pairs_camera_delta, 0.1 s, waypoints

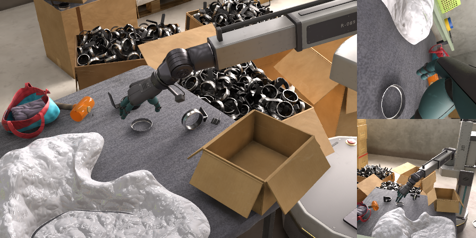R -123 -23 1454, -12 53 84, -96 17 -24, 93, tips 15 -10 122, 23 103 119, 6 105 123, -9 32 79, -18 33 71. Camera 1521, -4 -81 -59

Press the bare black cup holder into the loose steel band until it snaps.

position x=+0 y=+1 z=+0 rotation rx=+0.8 ry=-0.5 rz=+0.4 thumb thumb_x=+0 thumb_y=-1 thumb_z=+0 index index_x=+0 index_y=+1 index_z=-1 middle middle_x=+0 middle_y=+1 middle_z=+1 ring ring_x=+0 ring_y=+0 ring_z=+0 little little_x=+1 little_y=+0 little_z=+0
